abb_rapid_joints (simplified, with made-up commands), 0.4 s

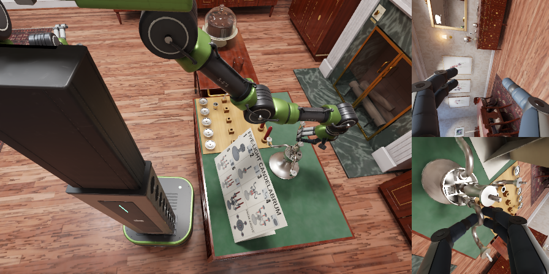R joints 86 37 48 2 -77 -157, 156 -756 993, 24 51 -83, 23 80 56, 5, tips 0 -11 144, 12 10 146, -12 11 146. L joints 14 -19 140 0 -81 0, 501 325 1233, 95 24 -18, -17 -4 -98, 80, tips 0 49 146, 12 -48 147, -12 -48 147. Torso joints 824. Base. Camera -368 -304 1817, 53 -1 -85, 2 -100 2
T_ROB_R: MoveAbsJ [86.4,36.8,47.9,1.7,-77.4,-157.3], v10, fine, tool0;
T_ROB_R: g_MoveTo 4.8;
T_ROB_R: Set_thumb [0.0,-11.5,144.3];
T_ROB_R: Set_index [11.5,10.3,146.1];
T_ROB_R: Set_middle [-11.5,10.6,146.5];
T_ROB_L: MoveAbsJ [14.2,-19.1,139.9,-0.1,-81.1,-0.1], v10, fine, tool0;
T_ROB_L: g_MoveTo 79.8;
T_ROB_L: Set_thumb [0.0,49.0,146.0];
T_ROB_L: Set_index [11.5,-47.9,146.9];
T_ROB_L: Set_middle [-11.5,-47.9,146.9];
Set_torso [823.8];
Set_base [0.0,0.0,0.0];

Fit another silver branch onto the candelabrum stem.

T_ROB_R: MoveAbsJ [86.4,36.9,47.0,1.7,-76.6,-157.3], v10, fine, tool0;
T_ROB_R: g_MoveTo 0.0;
T_ROB_R: Set_thumb [0.0,6.4,135.2];
T_ROB_R: Set_index [11.5,-6.3,138.3];
T_ROB_R: Set_middle [-11.5,-6.1,138.7];
T_ROB_L: g_MoveTo 79.9;
T_ROB_L: Set_thumb [0.0,49.2,146.0];
T_ROB_L: Set_index [11.5,-47.9,146.5];
T_ROB_L: Set_middle [-11.5,-47.9,146.5];
